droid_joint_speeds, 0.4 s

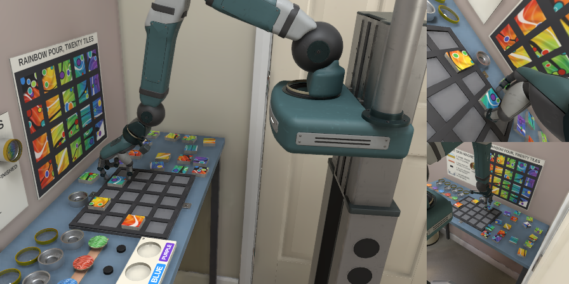R joints 5 58 111 -27 -13, 583 -42 37, 1 -13 -99, 100 8 0, 32, tips 15 14 124, 15 79 125, 6 44 65. Torso joints 778. Base. Camera 228 899 593, 7 -91 -41, -100 -9 2

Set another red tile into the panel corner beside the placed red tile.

[0.23, -0.22, 0.06, 0.13, -0.14, 0.66, 0.000, 0.000, 0.000, 0.000, 0.000, 0.000, 0.000, -0.001, 0.012, 0.000, 0.000, 0.000, 0.000]
